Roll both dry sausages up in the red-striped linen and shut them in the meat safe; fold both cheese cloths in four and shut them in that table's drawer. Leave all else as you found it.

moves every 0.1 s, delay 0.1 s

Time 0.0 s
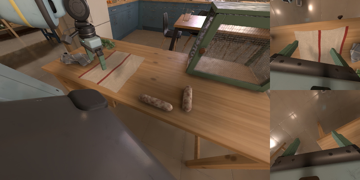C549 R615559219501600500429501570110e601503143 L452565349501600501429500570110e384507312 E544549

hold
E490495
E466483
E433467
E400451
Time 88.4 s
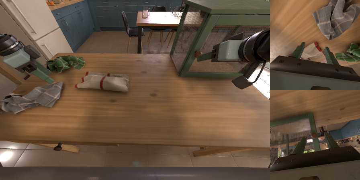C550 R571548330500564577400500500063e634541254 L407565323516598513436500577066e362538253 E500550

E455474
E426456
E411447
E419451
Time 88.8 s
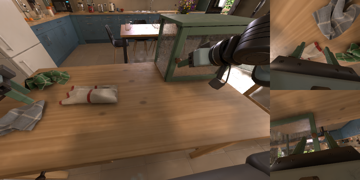C543 R550550341485564575402500480063e627543279 L391567302513598516422500563066e360541225 E489543

E446467
hold
hold
hold
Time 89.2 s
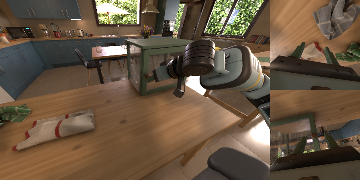C535 R522553348468564569409500458063e612546306 L376571273509598518410500543066e365544191 E475535

hold
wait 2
R499501503
R499502506500500500495
R498503511
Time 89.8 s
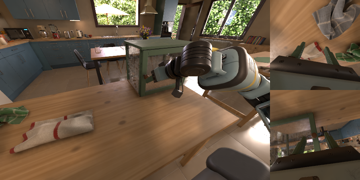C535 R521554349467564569409500458063e611547307 L376571273509598518409500542066e365544191 E475535

R497504515500500500494
R496505519
R495506521
R494507521
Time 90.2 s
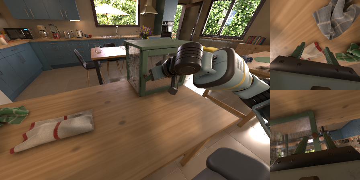C535 R520555356468564569409500458054e609548308 L376571273509598518409500542066e365544191 E475535

R494507519500501500500
R495507517
R495508515
R495507512
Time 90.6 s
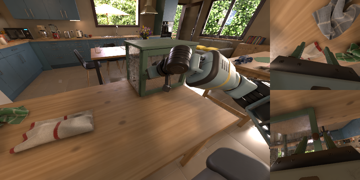C535 R518559364468565569409500458054e606550310 L376571273509598518409500542066e365544191 E475535

R495506509
R497504506
R498503504
hold
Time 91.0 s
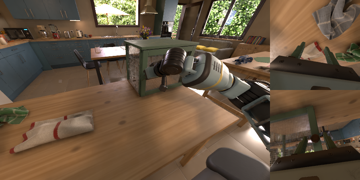C535 R516561367468565569409500458054e604551311 L376571273509598518409500542066e365544191 E475535

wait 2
R500500501500500500496
hold
R500500500500500500496
R500500499500500500496
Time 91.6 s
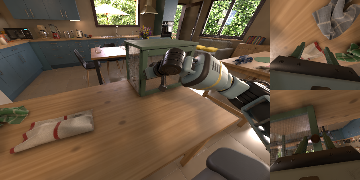C535 R516561368468565569409500458050e604552311 L376571273509598518409500542066e365544191 E475535

hold
R500500500500500500496
hold
R500500500500500500496
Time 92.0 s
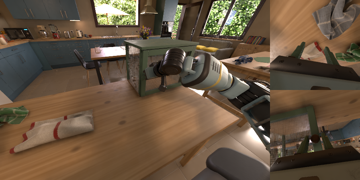C535 R516561368468565569409500458042e604552311 L376571273509598518409500542066e365544191 E475535

hold
R500500500500500500496
hold
R500500500500500500496
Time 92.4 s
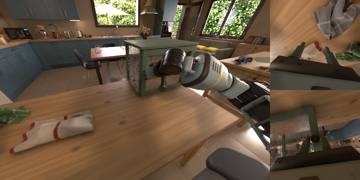C535 R516561368468565569409500458034e604552311 L376571273509598518409500542066e365544191 E475535

hold
R500500500500500500496
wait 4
R500500499
R501500498500499500500
R502500496
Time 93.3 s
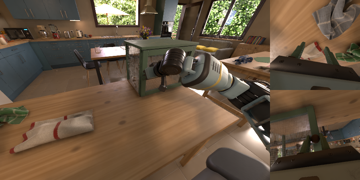C535 R516561368468565569409500458031e604552311 L376571273509598518409500542066e365544191 E475535

R503500495501498500500
R505500493500497500500
R506501491500497500500e512496493
R508501489499496499500
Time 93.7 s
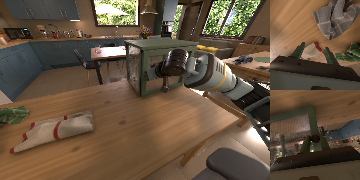C535 R517561366466564569410500456031e606552310 L376571273509598518409500542066e365544190 E475535

R511501486498495499500
R514501483497494498500
R517502481496494498500
R519502480496494497500
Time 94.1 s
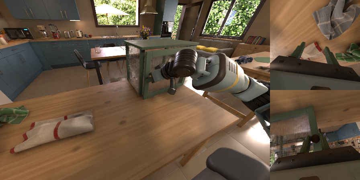C535 R521561360461566564414500449031e613550305 L376571273509598518409500542066e365544191 E475535

R520502481496494497500
R522502482496494497500
R523502483497494497500
R524502483497494497500
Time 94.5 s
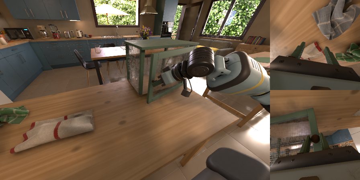C535 R528561350456571556421499439031e622548298 L376571273509598518409500542066e365544191 E475535

R525502485497494496500
R526503486498494496500
R527503487498494496500
R528503488498495496500
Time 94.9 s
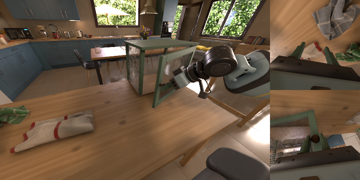C535 R536561342452574547429499429031e631545288 L376571273509598518409500542066e365544191 E475535

R529503490498495496500
R529503491498495496500
R530503493499495495500
R531503494499495495500
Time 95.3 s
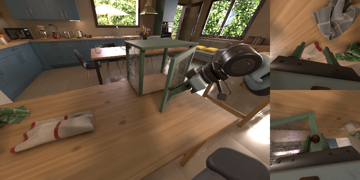C535 R546562334450577538438498421031e638542277 L376571273509598519409500542066e365544191 E475535

R532503495499495495500e510497476
R533504497499495495500
R532504498500496495500
R530504501500497495500
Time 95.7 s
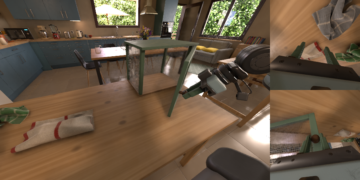C535 R556562328449581529448498414031e642540266 L376571273509598519409500542066e365544191 E475535

R527504503500498496500
R522504506501499496500
R516504509
R511504511502502497500
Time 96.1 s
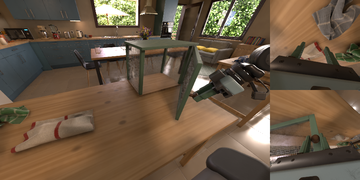C535 R564562324449583523456498410031e644539259 L376571273509598519409500542066e365544191 E475535

hold
hold
hold
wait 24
R508504510
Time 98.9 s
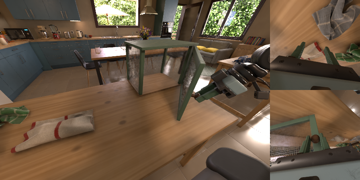C535 R566562323450584522457498410031e644539259 L376571273509598519409500542066e365544192 E475535

R510504507502502498500
R513504503502501498500
R515504499501500497500
R519504495501498497500
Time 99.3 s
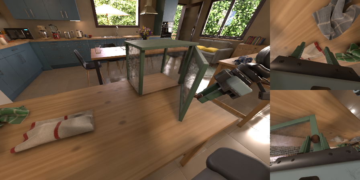C535 R568562322450584522458499409031e644539256 L376571273509598519409500542066e365544191 E475535

R522505492500496496500
R525505491499494496500
R525504491498493496500
R526505492498493496500
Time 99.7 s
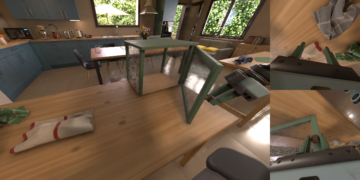C535 R578562318452586519464501407031e645538248 L376571273509598518409500542066e365544191 E475535

R526505492498493495500
R527505493498492495500e501504493
R526505493497492496500e500502496
R523505494497493496500e500500497
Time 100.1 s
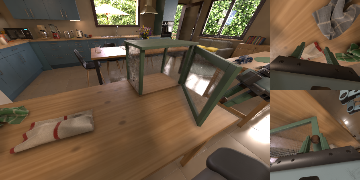C535 R589562316455588513474502403031e646538243 L376571273509598518409500542066e365544190 E475535

R519505494498495496500
R514505495498496497500
R509505495498497498500
R504505495
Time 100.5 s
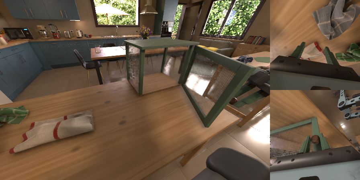C535 R596562315457590510481502402031e646538241 L376571273509598518409500542066e365544190 E475535

hold
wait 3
R498504495 B500498500
R495504494 B499496500
R494504494 B499494500
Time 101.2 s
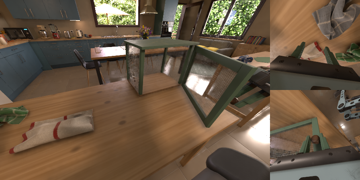C535 R597562315457590511481502402031e646538241 L376571273509598518409500542066e365544190 E475535

R493504493497498499500 B498492500
R491504493 B498491500
R489504493 B498490500
R488504492 B498489500
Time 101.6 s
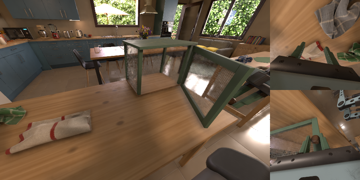C535 R594562314458590510481502402031e646538242 L376571273509598518409500542066e365544190 E475535

R487504492 B498487500
R486504491 B497486500
R485504491 B497485500
R484504491 B497485500
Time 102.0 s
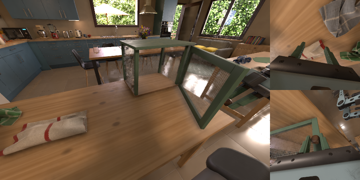C535 R588562313458590510481502402031e646538243 L376571273509598518409500542066e365544190 E475535

R483504491 B497485500
R483505491 B497484500
R483505491 B497483500
R483505491e499503511 B497484499
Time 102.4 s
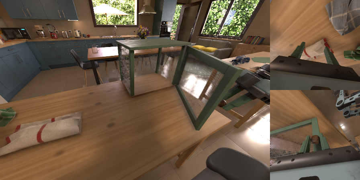C535 R582562311458590510481502402031e646537245 L376571273509598518409500542066e365544190 E475535

R483504491 B497484499
R483504491 B497484500
R484504491 B497485501
R485504491 B497486500
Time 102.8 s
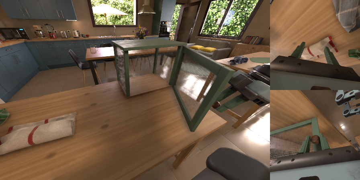C535 R575562310458590510481502402031e645538249 L376571273509598518409500542066e365544190 E475535

R486504491 B497487500
R486504491 B497487500
R488504491 B498489500
R489504492 B498490500
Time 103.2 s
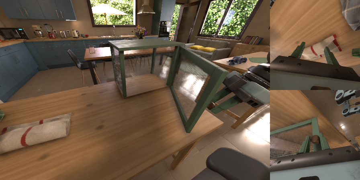C535 R569562308458590510481502402031e645538252 L376571273509598518409500542066e365544190 E475535

R490504492 B498492500
R492504492 B499493500
R494504492 B499494500
R495504493 B499496500
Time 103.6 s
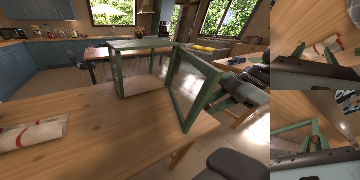C535 R565562308458590510481502402031e644538255 L376571273509598518409500542066e365544190 E475535

R497504494
hold
hold
hold
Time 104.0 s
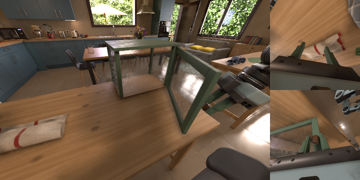C535 R564562307458590510481502402031e644538256 L376571273509598518409500542066e365544190 E475535

hold
R503500499500499501500
R507500500500498502500
R512499501501497503500
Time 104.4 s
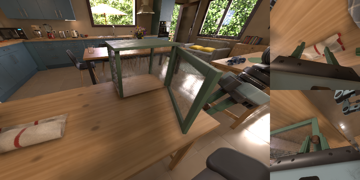C535 R565562307457590510482502402031e644538255 L376571273509598518409500542066e365544190 E475535

R516499502501496504500
R521499502501495505500
R524499503501494505500
R526499504501494505500
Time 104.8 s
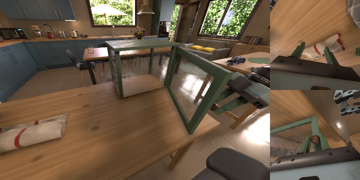C535 R573562308450587507490502401031e645538248 L376571273509598518409500542066e365544191 E475535

R526499504501494505500
R526499505501493504500
R526499505501493503500
R527499506501493502500
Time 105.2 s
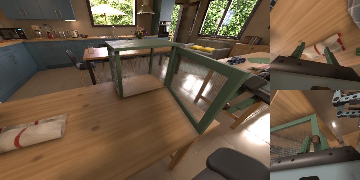C535 R584562309444583501501502400031e646539242 L376571273509598518409500542066e365544191 E475535

R527499506501493501500e500504503
R526499506501493500500e500504505
R526499506501493500500e500503506
R526499507500493500500
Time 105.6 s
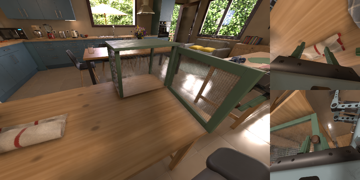C535 R595562311443582495512503401031e646541242 L376571273509598518409500542066e365544190 E475535

R527499507500493499500
R526500507500493499500
R526500507500492499500
R527500508500492499500
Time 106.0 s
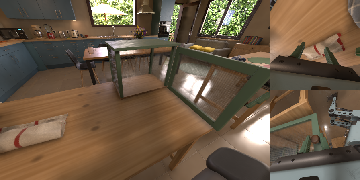C535 R606562315444582489523503403031e646541247 L376571273509598518409500542066e365544190 E475535

R527500508500492499500
R526500508500492499500e497495514
R526500508500492499500e496490515
R524500507499493499500e496492516
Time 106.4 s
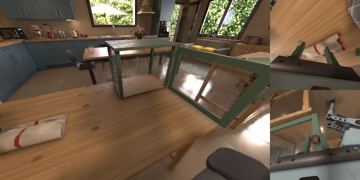C535 R616562320446582484534504406031e645540254 L376571273509598518409500542066e365544190 E475535

R521500505499494499500e496493514
R516500502500496498500e497491507
R512500499499497498500e498493505
Re499494502
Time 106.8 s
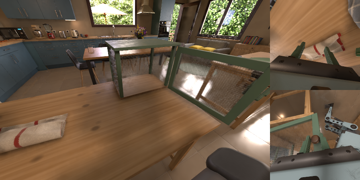C535 R623562324447583480541505409031e643536260 L376571272509598518409501542066e365544190 E475535

R506500495
hold
hold
R505499496500500500500
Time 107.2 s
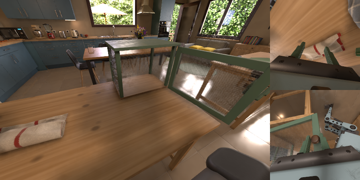C535 R623562324447583480541504409031e643535261 L376571272509598518409500542066e365544190 E475535

R504499498e500497499
R503498499501501500500e500494497
R502498500502501501500e500494497
Re500497498
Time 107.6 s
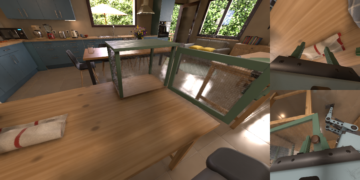C535 R623562325446582482540506409031e642534260 L376571273509598518409500542066e365544190 E475535

hold
R501498499
R501498499500500500506
R500498499500500500530
R500498499
